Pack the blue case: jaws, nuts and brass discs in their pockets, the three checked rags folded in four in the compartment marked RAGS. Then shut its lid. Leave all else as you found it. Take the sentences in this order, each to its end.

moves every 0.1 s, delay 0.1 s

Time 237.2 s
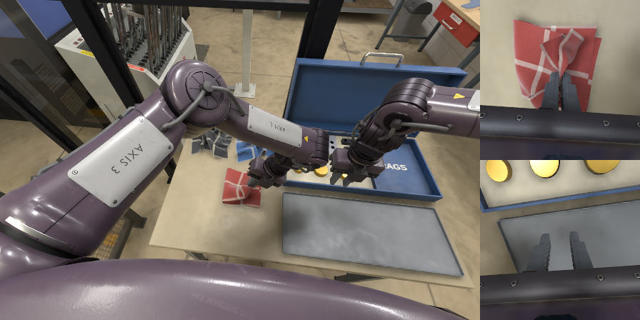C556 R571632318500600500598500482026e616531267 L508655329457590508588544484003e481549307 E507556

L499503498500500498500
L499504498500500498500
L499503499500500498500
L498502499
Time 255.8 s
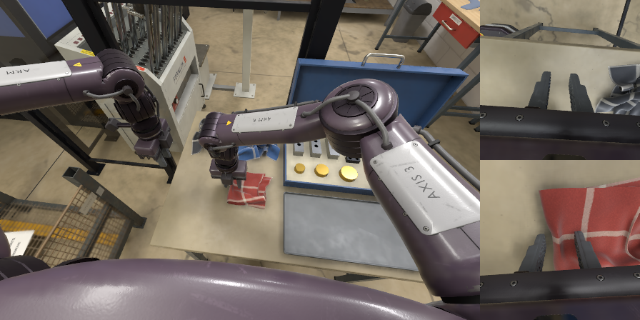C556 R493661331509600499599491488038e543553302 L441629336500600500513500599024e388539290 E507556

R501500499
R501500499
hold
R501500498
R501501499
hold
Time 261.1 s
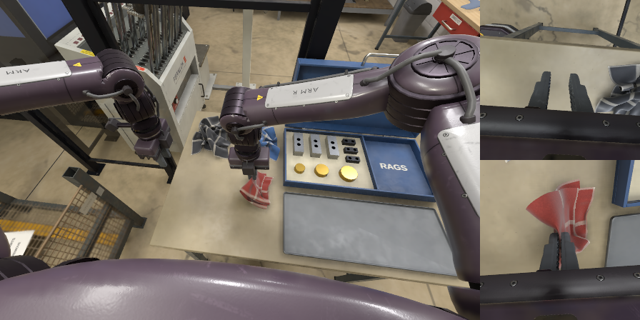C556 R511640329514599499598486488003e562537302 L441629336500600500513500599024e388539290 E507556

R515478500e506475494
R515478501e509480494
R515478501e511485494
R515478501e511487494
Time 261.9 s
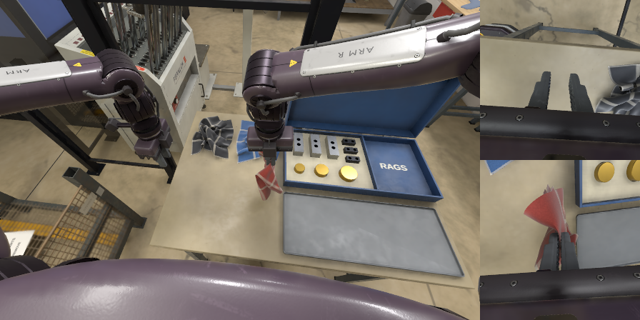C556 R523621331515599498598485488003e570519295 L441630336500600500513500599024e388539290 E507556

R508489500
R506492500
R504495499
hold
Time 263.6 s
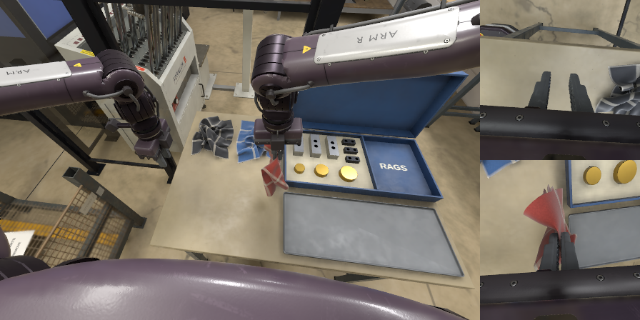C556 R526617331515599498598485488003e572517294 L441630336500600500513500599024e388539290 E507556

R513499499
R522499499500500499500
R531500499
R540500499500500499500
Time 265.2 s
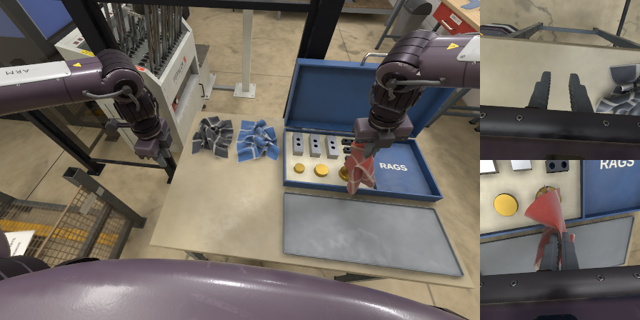C556 R597617333525597497596475488003e607518273 L441630336500600500513500599024e388539290 E507556

R550501503499500496500e508511498
R549500504500500495500e509514498
R549500504500500495500e505510500
R549500504500500495500e504511502
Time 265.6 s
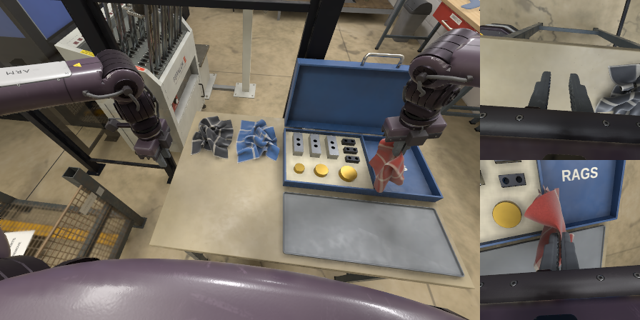C556 R620618335531595496594469488003e610522271 L441629336500600500513500599024e387539290 E507556

R549500504500500496500e504513502
R549500504500500496500e503516505
R549500504500500495500e501517507
R549500504500500495500e500519509
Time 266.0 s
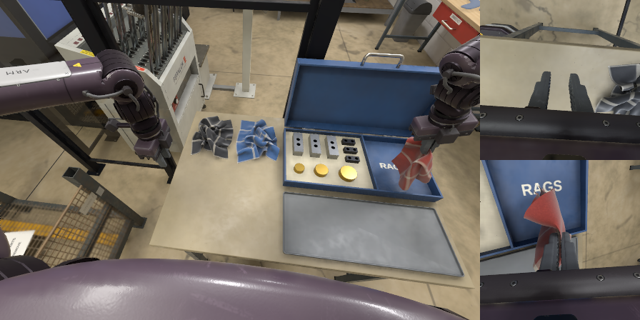C556 R642618338536593495592464488003e612529272 L441629336500600500513500599024e387539290 E507556

R549500504500500495500e498521511
R546503503500500496500e496524513
R542508502500500496500e493526515
R535513500500500495500e492525514
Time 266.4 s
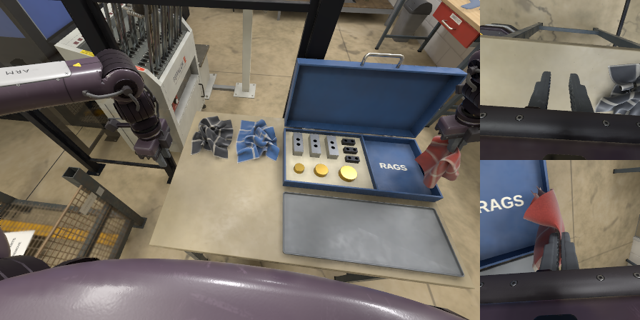C556 R663620339542591494590458488003e612538276 L441629336500600500513500599024e387539290 E507556

R526517498500499495500e493525513
R514521498
R504523498500500498500
R494520499500500498500
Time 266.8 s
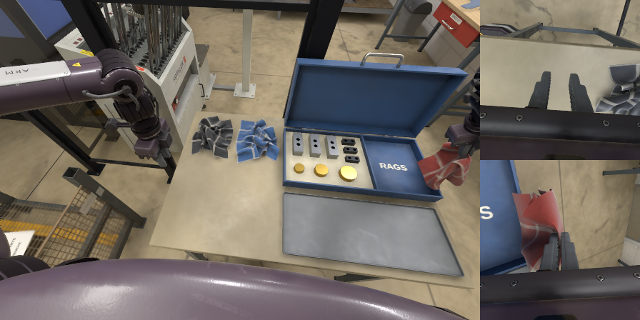C556 R673628339546589494588454489003e610547279 L441629336500600500513500599024e387539290 E507556

R486516500
R483513500
R482512501e499509501 Le502501503
R481512501
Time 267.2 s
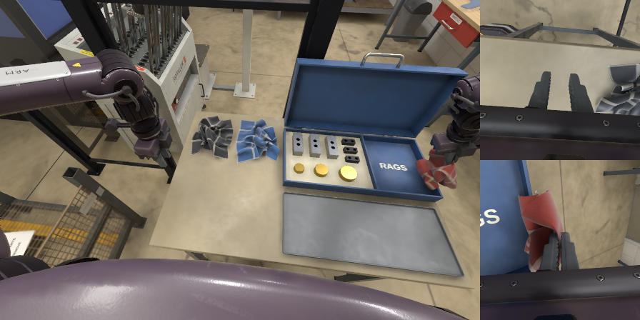C556 R668636340547588494587452489003e610549279 L441629336500600500513500599024e387539290 E507556

R481512499
R480510501
R480509501501500501500
R479507501501500502500
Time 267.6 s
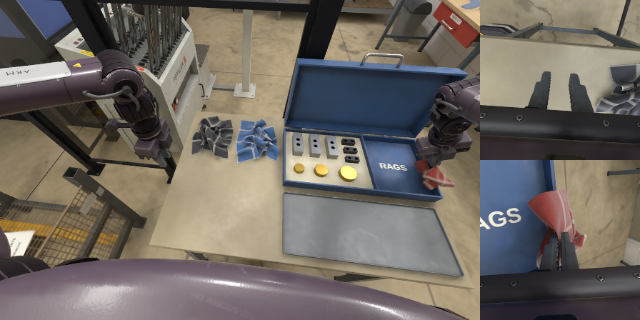C556 R660641341547588494587452489003e610551279 L441630336500600500513501599024e387539290 E507556

R478505500500500502500
R478504501500500502500
R477504502500500502500
R477503501500500502500
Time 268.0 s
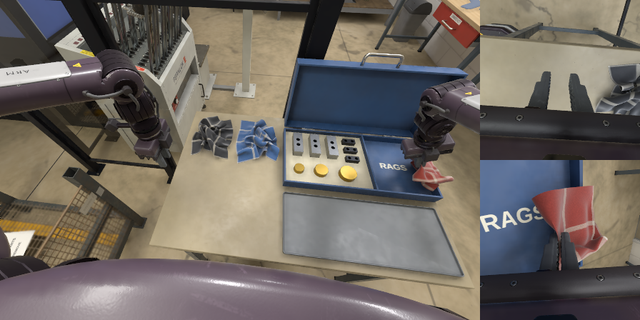C556 R651644342544589495589455489003e610551279 L441630336500600500513500599024e387539290 E507556

R478503501500500502500
R478503501501500503500
R478503501
R480503501500500502500
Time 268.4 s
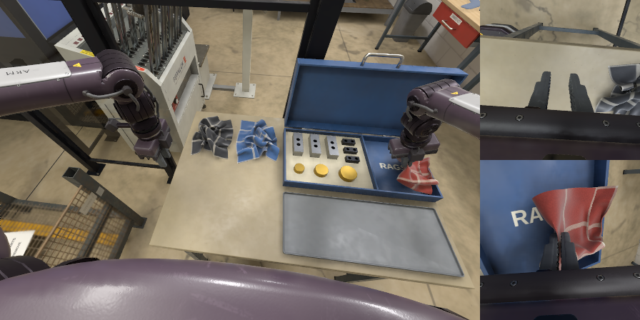C556 R641646343541591495590459489003e610552279 L441630336500600500513500599024e387539290 E507556

R482503501500500502500
R485502500
R488501500500500501500
R492500500
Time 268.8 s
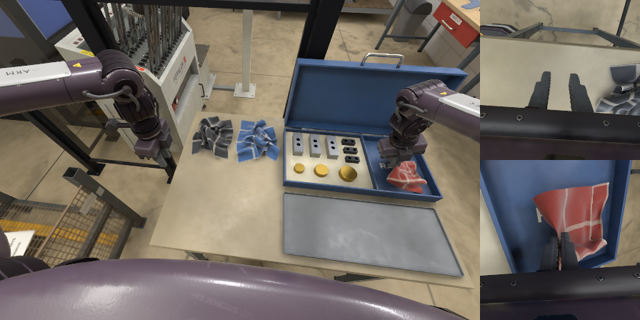C556 R634648344539592495591460489003e609552281 L441630336500600500513500599024e387539290 E507556

R495500499500500501500
R497500499
hold
hold
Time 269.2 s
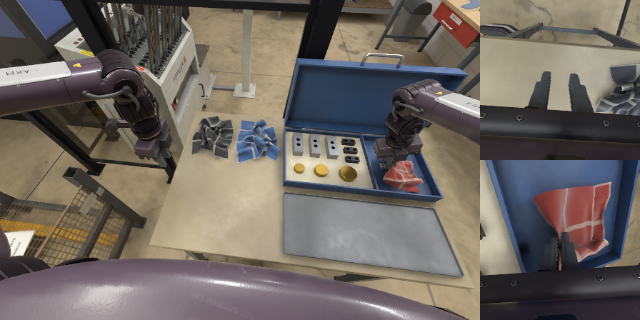C556 R632648344538592495592462489003e608552281 L441630336500600500513500599024e387539290 E507556

hold
hold
R499499498
R498499498
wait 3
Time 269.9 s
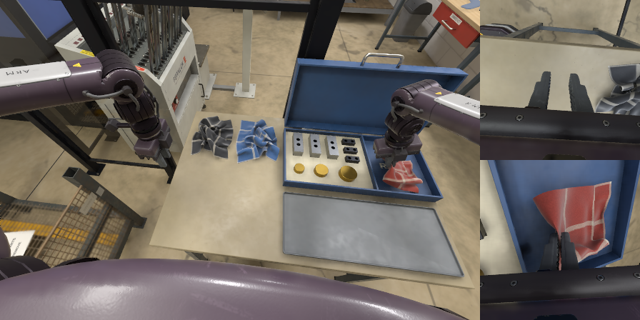C556 R632648344538592495592462489003e609552281 L441630336500600500513500599024e387539290 E507556

R499500499
R499503499
R499506499501500501500
R498509499
R498510499500500502500
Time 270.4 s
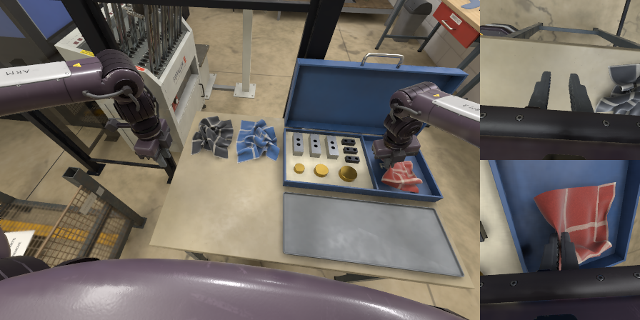C556 R631651344537593496592462489003e608554281 L441630336500600500513500599024e387539290 E507556

R498511499500500502500
R498510499501500502500
R498507499
R499505499
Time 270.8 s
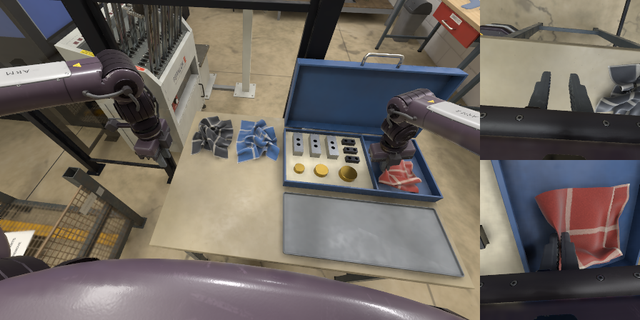C556 R630656344535594496593465488003e608556281 L441630336500600500513500599024e387539290 E507556

R499503499
hold
hold
R500500498500500501521
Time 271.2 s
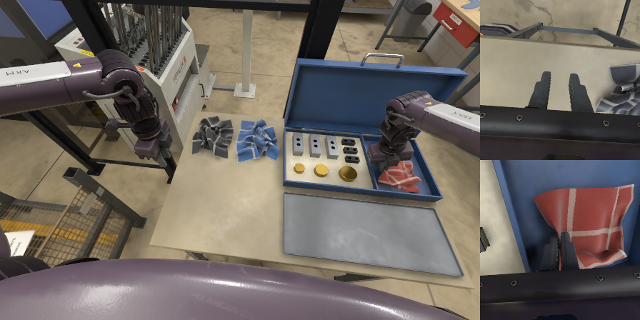C556 R630656345535594496593465488003e607557282 L441630336500600500513500599024e388539290 E507556

hold
hold
hold
hold
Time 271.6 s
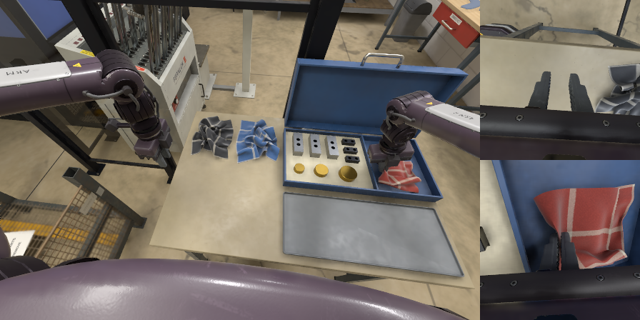C556 R630657345534594496593466488017e607557282 L441630336500600500513500599024e387539290 E507556

R500499499
hold
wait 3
R499498499
R499496499
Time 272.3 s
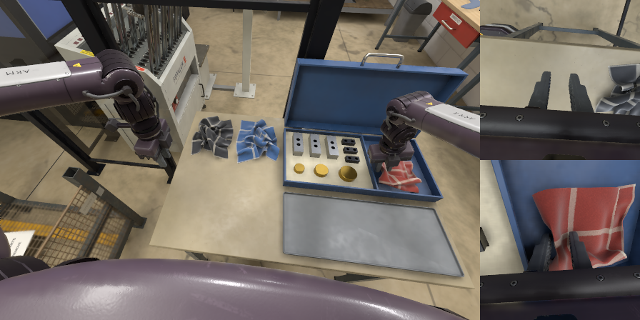C556 R630656345534594496593466488024e607557282 L441630336500600500513500599024e387539290 E507556

R498495499
R497493499
R495491499
R494489498
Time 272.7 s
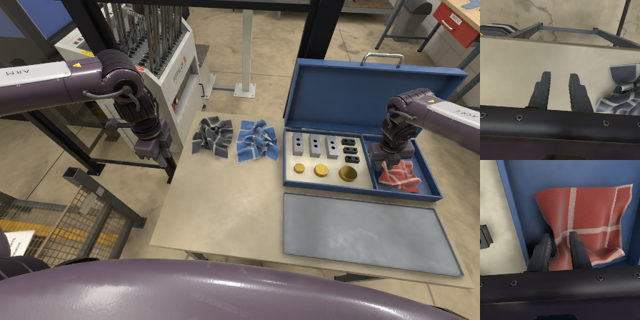C556 R629654345534594496593466488024e608555281 L441630336500600500513500599024e387539290 E507556

R491484497500500501500
R488478496500500503500
R486472493501500506500
R484468492501501508500e509482489
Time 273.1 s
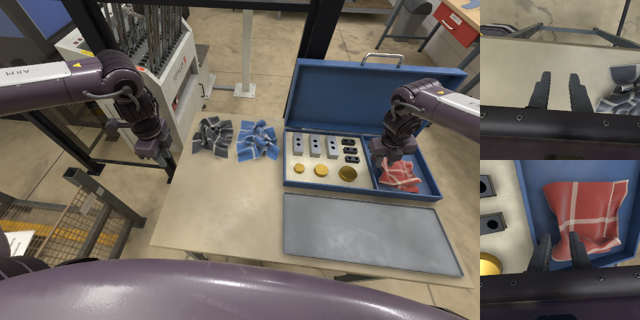C556 R624645343529596497595471488024e612550277 L441630336500600500513501599024e387539290 E507556

R484469492501501508500e506479492
R486473493500500507500e503479494
R489478494500500506500e501482496
R491483495500500505500e501488496
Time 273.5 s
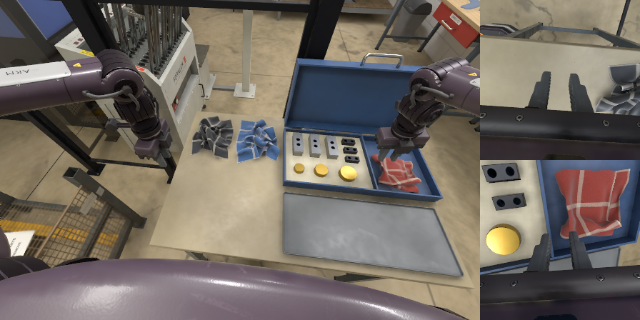C556 R618633341519598498597481488024e615541273 L441630336500600500513500599024e387539290 E507556

R493488496500500503500e500493498
R496492497500500502500e499495500
hold
hold
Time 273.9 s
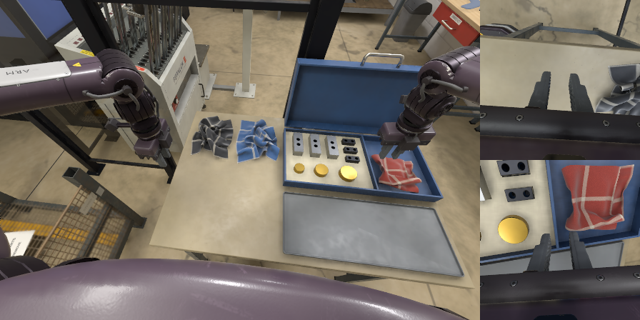C556 R616629340515599498598485488024e615538272 L441629336500600500513500599024e387539290 E507556

hold
hold
R504501497500500501500
R509503496500500502503
R517508494501500503500
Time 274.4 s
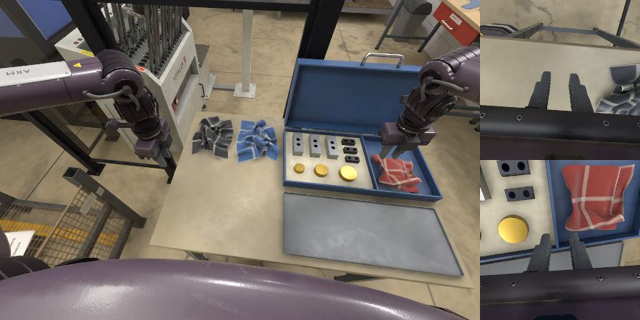C556 R618630340514599498598486488024e616539271 L441630336500600500513500599024e388539290 E507556

R525512492501500504507
R533516489501500505500
R538518488501500506506
R540520487501500506500
